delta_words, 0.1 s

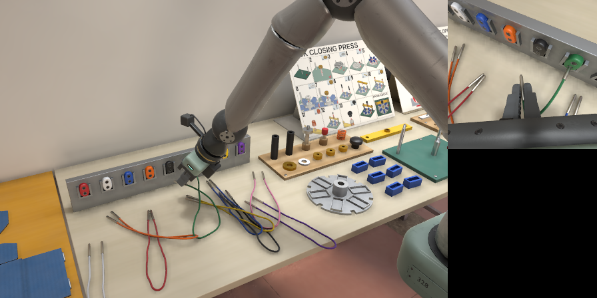R -103 542 802, -51 81 29, 49 1 87, 5. Camera 606, 0 49 87, 100 0 0

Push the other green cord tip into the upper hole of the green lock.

R right 7 up 29 away 6 tipaway 1 cw 12 tipright 1 close 4
